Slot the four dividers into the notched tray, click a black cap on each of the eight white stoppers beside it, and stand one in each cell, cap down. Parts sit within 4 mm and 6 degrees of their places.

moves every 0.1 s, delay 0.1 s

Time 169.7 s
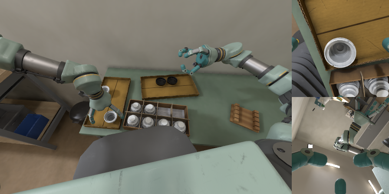C554 R537573347402500482518500402044t500470633i526515633m474515633e625571294 L451624312500600500481500598130t500572647i563463647m436463647e395526295

L499503499t500493500i490506500m509505500
L499504498t500495500i490506500m510506500
L500505498t500495500i490506500m510506500
L500511498t500495500i490506500m510505500
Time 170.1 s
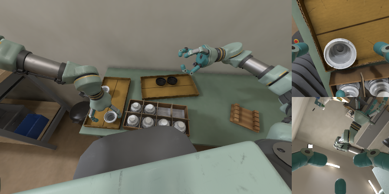C554 R537573347402500482518500402044t500470633i526515633m474515633e625571294 L451626312500600500481500598106t500564647i551470647m448470647e395527296

L500520498t500493500i490506500m510506500
L499526498t500492500i496502500m504502500e498529507
L499527498t500492500i496502500m504502500e497532506
L499521498t500491500m503502500
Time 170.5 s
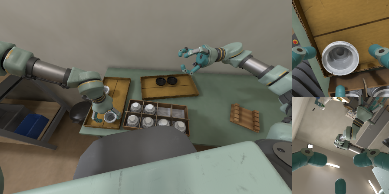C554 R537573347402500482518500402044t500470633i526515633m474515633e625571294 L451632312500600500481500598089t500556647i544475647m456474647e395532297

L499512498t500500499i495503500m505503500
Lt500487498i478513495m522513495
Lt500499500i498501500m502501500
Lt500498500i505497500m495497500
